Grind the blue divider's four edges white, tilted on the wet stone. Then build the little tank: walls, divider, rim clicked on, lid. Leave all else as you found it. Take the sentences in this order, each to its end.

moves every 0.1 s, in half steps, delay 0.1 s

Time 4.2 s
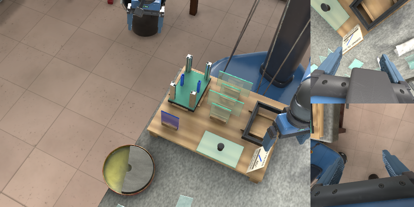C558 R487734470491599491401491508094e553701521 L586731356496600494597505522094e628699423

hold
B500498502
B501493506
B503486511
B505478516
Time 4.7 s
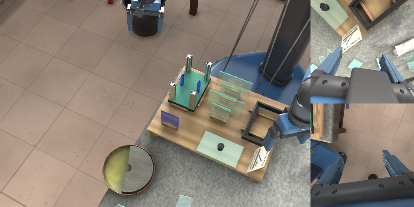C558 R486734469491599491401491506094e551701522 L587732357496600494597506524094e628699425

B506471522
R495502504 B507464527
L497498503 B509459532
B511453536
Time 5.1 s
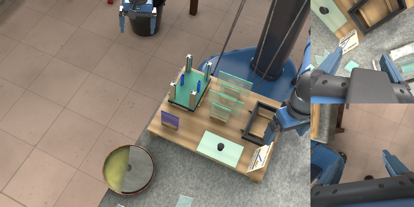C558 R478734467492599490400491498094e538701525 L588731363496600494595505531094e623699435

B512449540
B513444544
B514441547
B515437549
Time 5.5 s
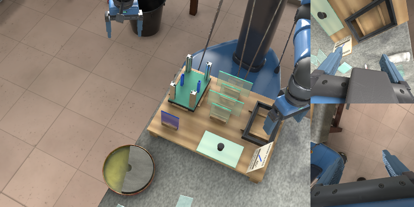C558 R464734461493599489402491483094e518701527 L588731375497600493589505545094e614699449

B515435551
B516433553
B516432553
B517431553
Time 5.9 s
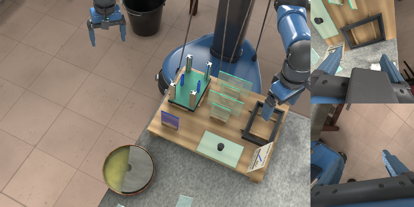C558 R452734454495599488405491469094e493701526 L587731387498600493582505557094e600699465

B516432553
B516434553
B516435551
B515438548
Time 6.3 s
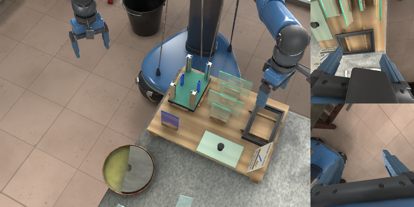C558 R439734444497599487411491455094e468701522 L584731399500600492571505570094e584699479

B513441546
B512445544
B512450540
B510455535
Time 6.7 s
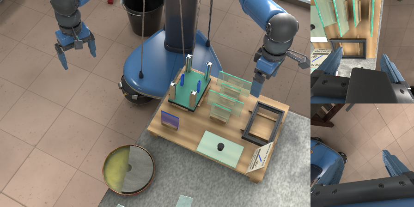C558 R430734434499599487418492443094e449701515 L580731409501600493561505579094e569699488

B508460531
B507466526
B506473521
B504480516
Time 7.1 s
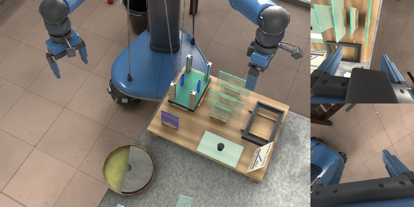C558 R425734427500599487423492436094e437701509 L576731414502600493554505584094e559699492

B503487511
B501493505
B502496503
B505491508
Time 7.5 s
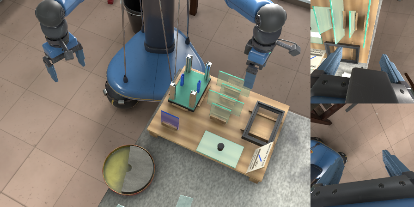C558 R425734425500599487425491435094e434701507 L576731416502600493553505585094e557699493

B511483515
B517473522
B522466528
B526460534
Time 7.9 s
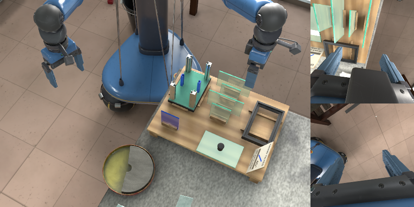C558 R422734413501599487430491429094e427701498 L574731416502600493546506589094e550699492

B530456538
B532453542
B533451544
B534450545
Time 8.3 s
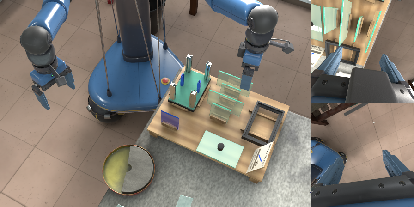C558 R420734395502599487439491422094e413701478 L570731414503600493536505593094e536699487

B535450544
B533452543
B531455540
B528459536
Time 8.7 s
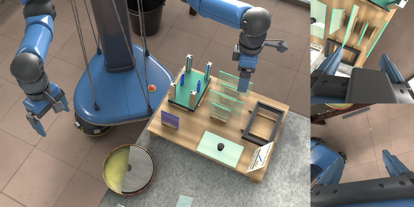C558 R419734371504599488451492413094e403701455 L565731412504600494522505598094e523699480

B524464532
B519470527
B514478520
B509485513
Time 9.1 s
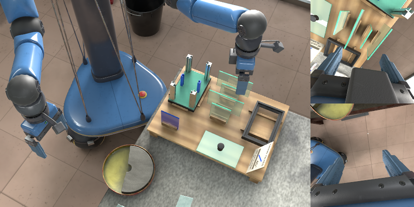C558 R421734359505599488457492410094e397701439 L563731411504600494515505599094e516699475

B504493506
hold
hold
L482496500498502495460 B500500500
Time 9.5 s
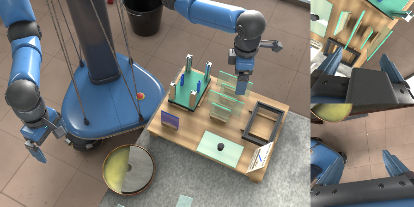C558 R422734359505599488458491410094e397701438 L563731411505600494514505599094e515699474

L457492491497506487460
L430490487497508480460
L412488484494510477500
L403490484493512474460
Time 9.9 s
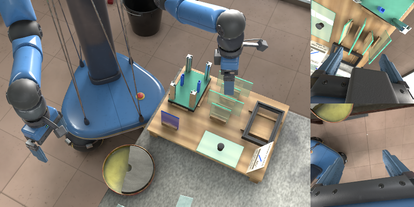C558 R422734358505599488458492410094e397701438 L549730409517598490520506598077e504704479

L403492484493512474460
L404496485493512474466
L404498482493512474500
L402500481493512474500
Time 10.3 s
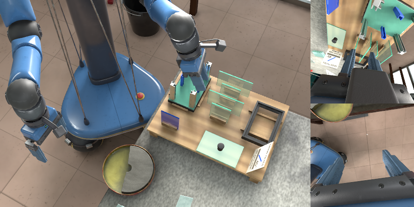C558 R422734358505599488458491410094e397701438 L528728405536592483530506595028e492707486

L402502481491512473500
L402504481491512473500
L401508483494512472500
L404512482493512474500
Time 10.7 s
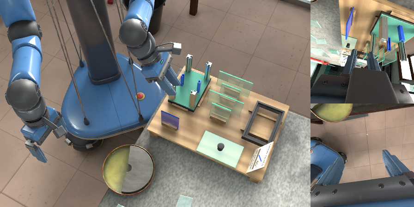C558 R422734358505599488458491410094e397701438 L506729401553581474540503592028e485708491

L412518479494510477500
L448532478496508482500
L488542476497506489500
L511538479
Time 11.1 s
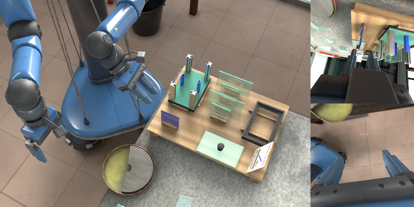C558 R421734358505599488458491410094e397701438 L494736396562571468546500589028e482708490

L519526485
L513514496500500500500
L504504500
hold
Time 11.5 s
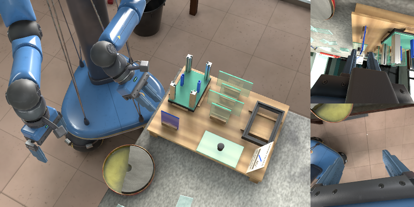C558 R422734358505599488458491410094e397701438 L497740394563571467546500589028e482708489

hold
L510510494
L521522490502502501500
L523526490
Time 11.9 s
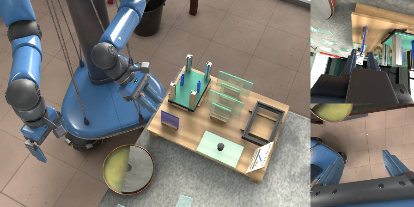C558 R422734358505599488458491410094e397701438 L499742393562571467546500589028e483708489

L522526489
L519522489
L518520491
L515518492
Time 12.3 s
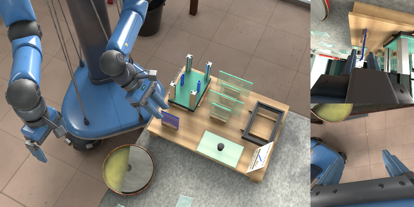C558 R422734358505599488458491410094e397701438 L503747390562571468546500589028e483708488

L513516493
L509508496
hold
hold
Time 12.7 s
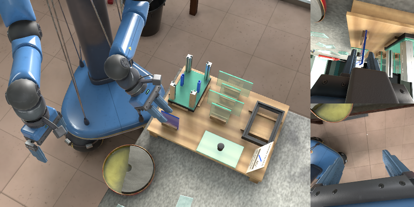C558 R422734358505599488458491410094e397701438 L505749389562571467546500589028e484708487

hold
hold
L500500500
L500500500500500500472
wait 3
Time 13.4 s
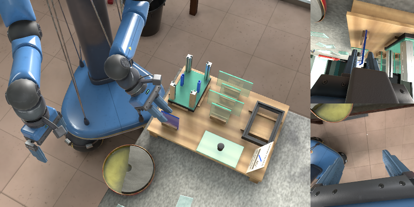C558 R422734358505599488458491410094e397701438 L505750389562571467546500589011e484708487

hold
hold
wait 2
L500482500
L498462499
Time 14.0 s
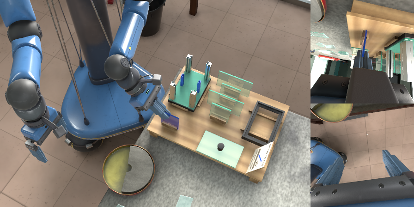C558 R422734358505599488458491410094e397701438 L505749389562571468546500589003e484708487

L495452493495500502500
L489452486488500505500
L482476475481500511500
L473506461472500515500
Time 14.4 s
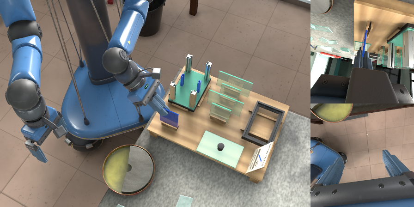C558 R422734358505599488458491410094e397701438 L503740387560571463546507588003e483707486

L469522455468500518500
L468522457468500518500
L468522457468500519500
L468524457468500519500
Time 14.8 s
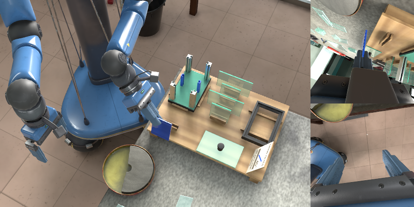C558 R422734358505599488458491410094e397701438 L497744377551568447543533584003e483707486

L468522457468500519500
L468520457468500518500
L470520458468500518500
L472520463471500517500
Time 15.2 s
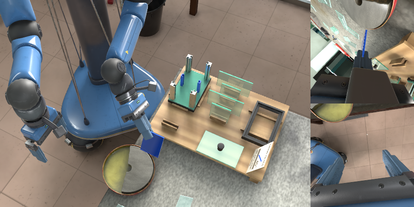C558 R422734358505599488458491410094e397701438 L489749366542558430535560571003e482707485

L480514474478500511500
L486508484486500509500
L493502492494502504500
hold
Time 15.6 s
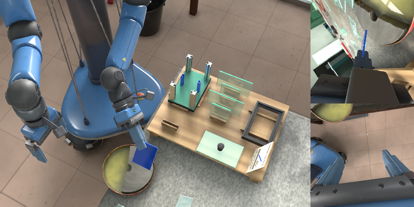C558 R422734358505599488458491410094e397701438 L486752362538553424531570564003e482707483

L501500503500500500500
hold
L502502501
L500520500
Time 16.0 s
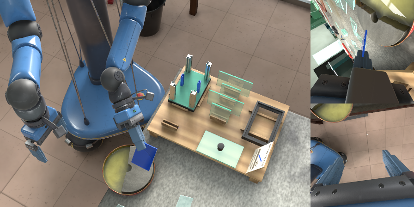C558 R422734358505599488458491410094e397701438 L486752362538553424531570564003e482707483

L500536500
L501536503
L501528503
L500516509499498502500
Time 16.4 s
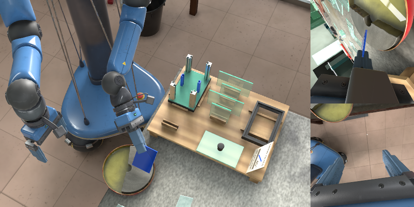C558 R422734358505599488458491410094e397701438 L486759362538552423531571563003e482706482

L500512522
L500510536
L499510545
L500510540
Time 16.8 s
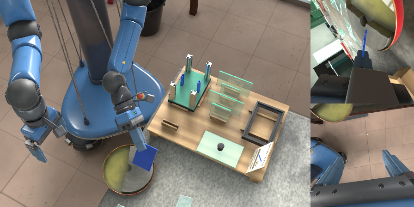C558 R422734358505599488458491410094e397701438 L486759367538550422531572562003e483708488

L499512529
L500512509506500501500
L501512489
L504512471
